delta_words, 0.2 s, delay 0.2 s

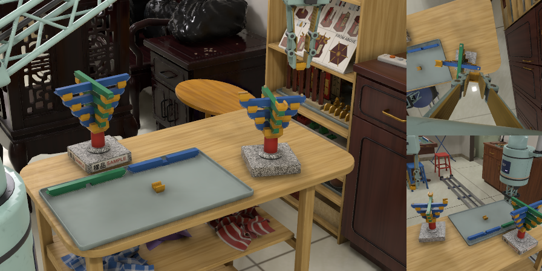R 272 583 1737, -2 100 -2, 99 2 17, 27. Base. Camera 923, 0 43 90, 100 1 0

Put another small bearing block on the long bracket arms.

R right 14 down 22 away 11 tipaway 1 tipright 1 close 27 B500500500
